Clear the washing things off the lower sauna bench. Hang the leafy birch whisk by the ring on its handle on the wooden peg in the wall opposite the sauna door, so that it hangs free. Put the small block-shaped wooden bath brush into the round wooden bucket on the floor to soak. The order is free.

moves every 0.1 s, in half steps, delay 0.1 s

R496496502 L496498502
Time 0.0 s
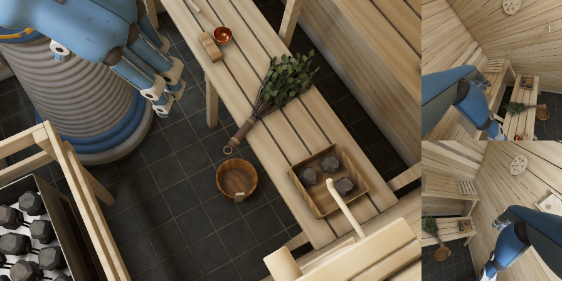C567 R461625337500600500595500470154t526483696i537667699m507668700r478668694e378518428 L497607464500600500405500530153t526517696i537333698m507332700r478331694e436531582

Ri499500500m500497500
Ri496500500m500469498r500484502
Ri493500499m501431477r500434490
Ri492500499m503416440r502407454
Ri494501499m503441434r504423417
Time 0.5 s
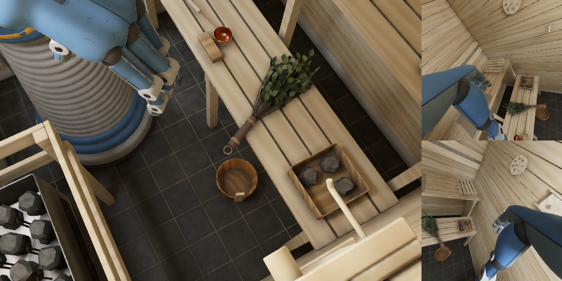C567 R461625337500600500595500470130t526483696i531666698m508611685r478619690e378519428 L497607464500600500405500530153t526517696i537333698m507332700r478331694e436531581

Rm503476455r504467428
R498498501i499500500m501494483 L496496502
Rm500498490
Rm500500493r500500498
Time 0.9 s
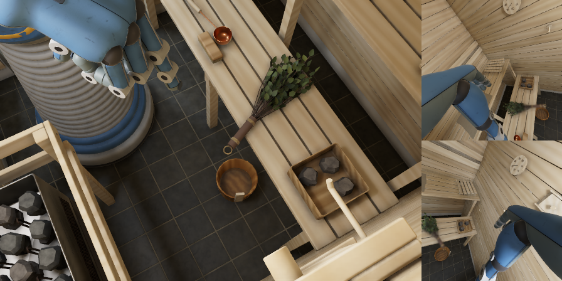C567 R461625337500600500595500470110t526482696i527668697m511570626r482565608e378518428 L497607464500600500405500530153t526517696i537333698m507332700r478331694e436531581

R496500502 L498498501
R496504502e510510493 L498504501e510510493
R496510502e510518493 L496512502e508518494
R496518502e511528495 L496520502e508528494
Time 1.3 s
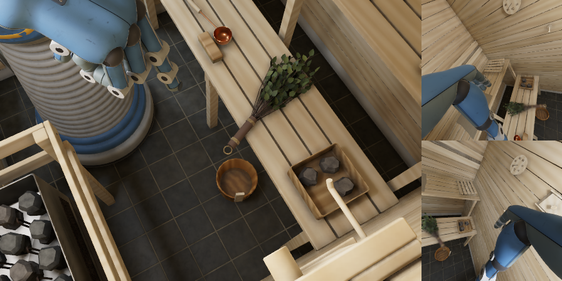C567 R461626337500600500595500470111t526482696i527667697m511570620r482565607e378519428 L497607464500600500405500530153t526517696i537333698m507332700r478331694e436532581

R498526501e513536494 L496528502e507534492
R498534501e513544494 L498534501e507542492
R498542501e513550494 L498542501e508548494
R496550502e512552492 L498548501e510552493
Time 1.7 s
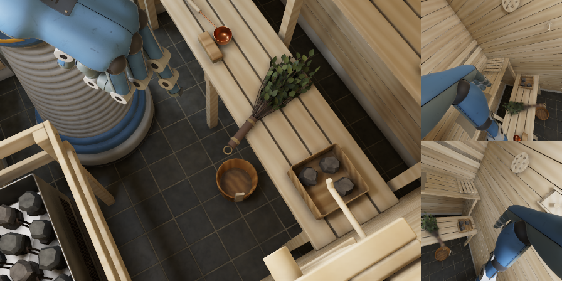C567 R461632337500600500595500470111t526482696i527667697m511570620r482565607e378526428 L497614464500600500405500530153t526517696i537333698m507332700r478331694e436538581

R496556502e514552491 L496554502e511554495
R496554502e512552492 L496554502e510552493
R496550502e512552492 L496550502e508552494
R498544501e511552495 L496546502e508552494
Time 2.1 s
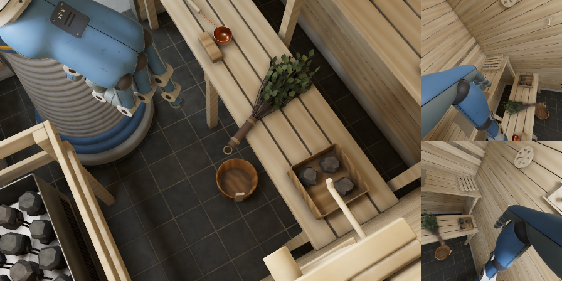C567 R461642337500600500595500470111t526482696i527667697m511570620r482565607e379535427 L497624464500600500405500530153t526517696i537333698m507332700r478331694e436547581

R498542501e511552495 L496544502e508552494
R498542501e511554495 L496544502e508552494
R496544502e511554495 L498544501e508552494
R496546502e511554495 L498546501e508552494
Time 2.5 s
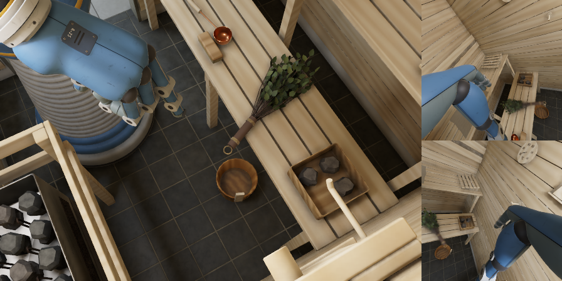C567 R461650337500600500595500470111t526482696i527667697m511570620r482565607e379542427 L497632464500600500405500530153t526517696i537333698m507332700r478331694e436554581

R496548502e513554494 L496548502e510552493
R498546501e513552494 L496548502e508552494
R498544501e511552495 L496544502e508552494
R498542501e511552495 L498542501e508552494
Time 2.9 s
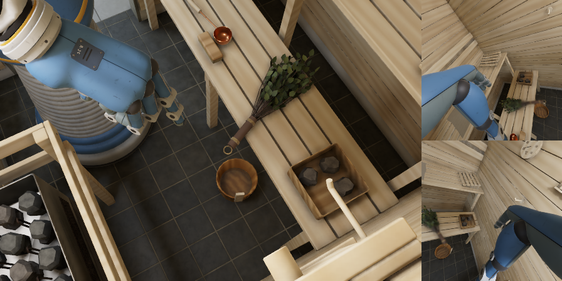C567 R461660337500600500595500470111t526482696i527667697m511570620r482565607e379553427 L497642464500600500405500530153t526517696i537333698m507332700r478331694e436565581

R496546502e511552495 L498544501e508552494
R496546502e511552495 L498546501e508552494
R498546501e511552495 L496546502e508552494
R498542501e511552495 L496544502e508552494
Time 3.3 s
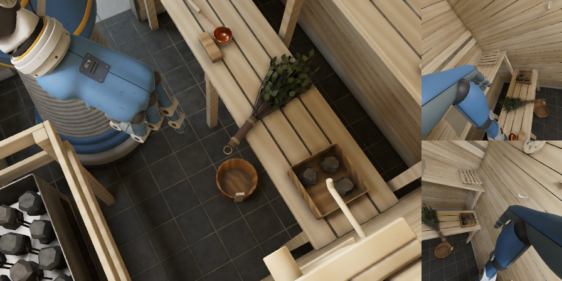C567 R461669337500600500595500470111t526482696i527667697m511570620r482565607e379562427 L497651464500600500405500530153t526517696i537333698m507332700r478331694e436574581

R498542501e511552495 L496542502e506550495
R496542502e509552496 L498542501e506550493
R496546502e511554495 L498546501e508552494
R498546501e511554495 L498546501e508554494
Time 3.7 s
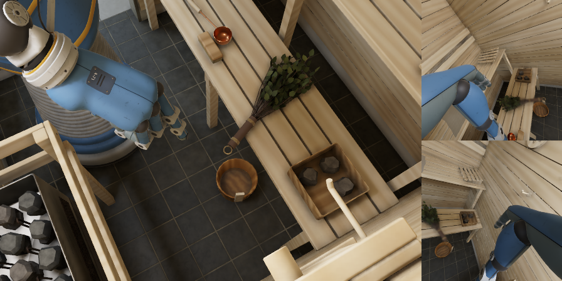C567 R461678337500600500595500470111t526482696i527667697m511570620r482565607e379571428 L497659464500600500405500530153t526517696i537333698m507332700r478331694e436583581

R498548501e511554495 L496550502e508554494
R498546501e511554495 L498546501e506552495
R496546502e511554495 L496546502e508552494
R496544502e509552496 L498542501e508552494
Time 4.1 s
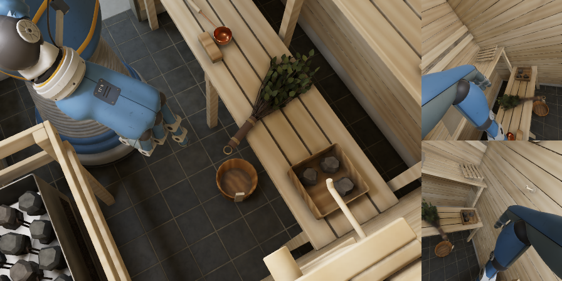C567 R461686337500600500595500470111t526482696i527667697m511570620r482565607e379578427 L497668464500600500405500530153t526517696i537333698m507332700r478331694e436590581

R498546501e509552496 L496544502e508552494
R498546501e511552495 L498546501e508552494
R498546501e511552495 L498548501e508552494
R498544501e509552496 L498546501e508552494
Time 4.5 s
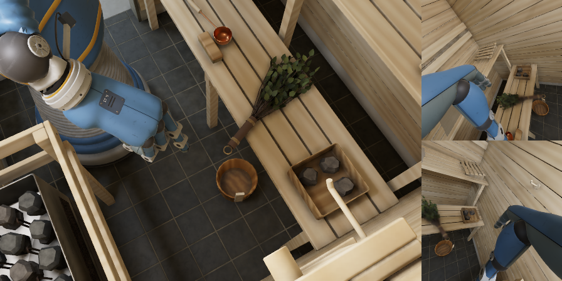C567 R461695337500600500595500470111t526482696i527667697m511570620r482565607e379587427 L497676464500600500405500530153t526517696i537333698m507332700r478331694e436599581

R498544501e509552496 L496546502e506552495
R498546501e509552496 L496546502e506552495
R496546502e509552496 L498544501e506552495
R496546502e509552496 L498544501e508552494
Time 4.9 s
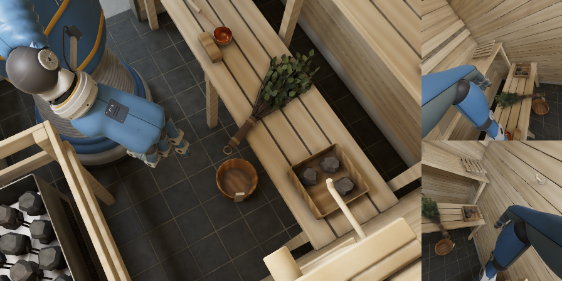C567 R461705337500600500595500470111t526482696i527667697m511570620r482565607e379598427 L497687464500600500405500530153t526517696i537333698m507332700r478331694e436610581

R498544501e509552496 L498544501e508552494
R498544501e511552495 L496546502e506552495
R498542501e509552496 L498544501e506552495
R498538501e508552498 L498538501e505550496
